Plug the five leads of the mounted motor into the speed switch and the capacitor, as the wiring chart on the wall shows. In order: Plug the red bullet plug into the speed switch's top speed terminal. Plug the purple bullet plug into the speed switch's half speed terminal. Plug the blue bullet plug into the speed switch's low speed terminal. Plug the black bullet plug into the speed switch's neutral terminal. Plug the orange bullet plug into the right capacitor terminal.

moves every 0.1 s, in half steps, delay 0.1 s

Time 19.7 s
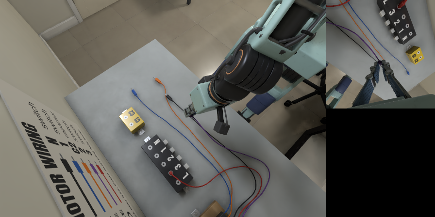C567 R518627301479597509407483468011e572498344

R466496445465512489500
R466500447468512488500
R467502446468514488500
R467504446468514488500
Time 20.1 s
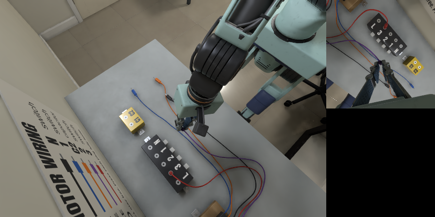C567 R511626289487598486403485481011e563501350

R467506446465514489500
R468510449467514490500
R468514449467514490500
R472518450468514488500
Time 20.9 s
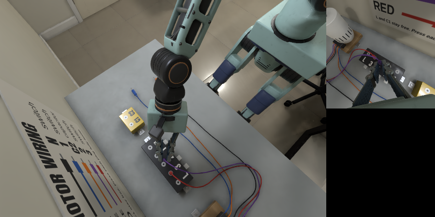C567 R497631267496584446400499506011e540518362

hold
R503502500
hold
hold
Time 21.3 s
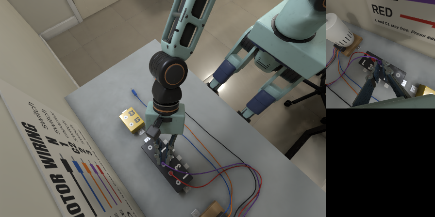C567 R497631266496582443400500507011e538520364

R502506501
R503512500
R501518498
R500516500
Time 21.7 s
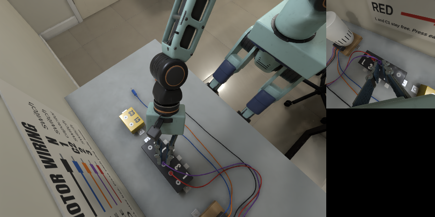C567 R497633266496582443400500507011e537521364

R500516500
R500516500
R500516500
R500516500
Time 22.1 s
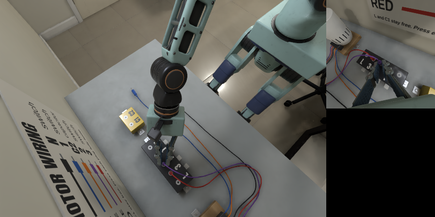C567 R497636266496582443400500507011e536523363

R500518500
R500522500
R500524500
R500520500
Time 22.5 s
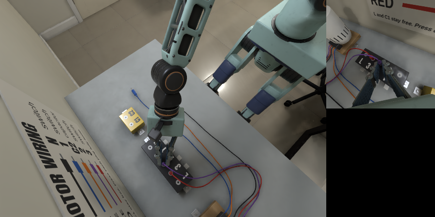C567 R497638266496581442400500507011e535525363

hold
hold
R500508500
R500500500
R500498500
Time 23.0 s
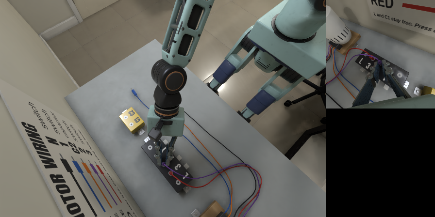C567 R497638266496581442400499507011e535525364

hold
R502498501
hold
R502498501500500500516
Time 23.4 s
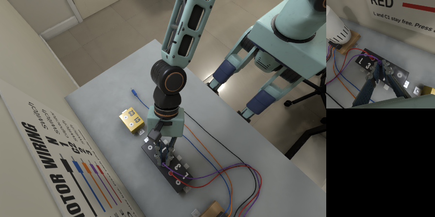C567 R497638266496582443400500507011e535524363

hold
R500498500
hold
R500498500
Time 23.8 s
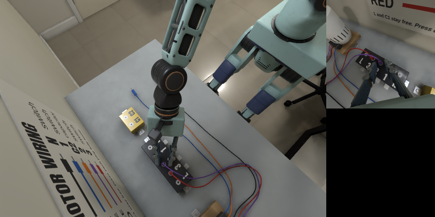C567 R497638266496582443400500507028e535524363

R500492506
R500482516503500500500
R494468532509496502500
R488460545517494504500
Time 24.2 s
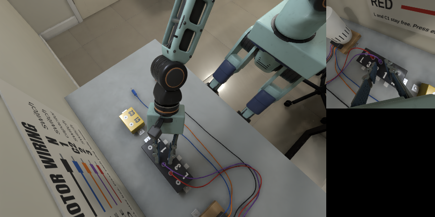C567 R497635268496583444400499507028e536522364

R484464549526492506500
R480472551532488509510
R477482551533486510500
R477488551533488510500
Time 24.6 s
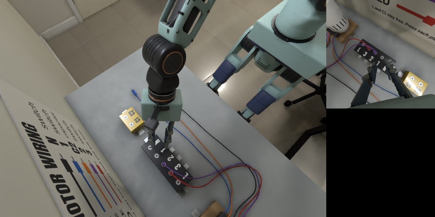C567 R493628279494592461400493498031e544513360

R476492550536488510500
R474494549536488510500
R475498547536488510500
R476500550535488511500
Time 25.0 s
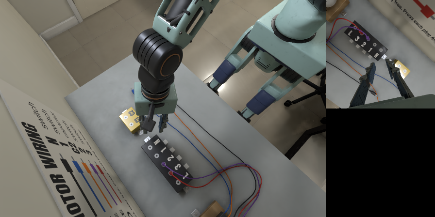C567 R488626290490598484402488487038e549511353

R476504550535488511500
R475506547536488510500
R477508546536488510500
R477510546533488510500
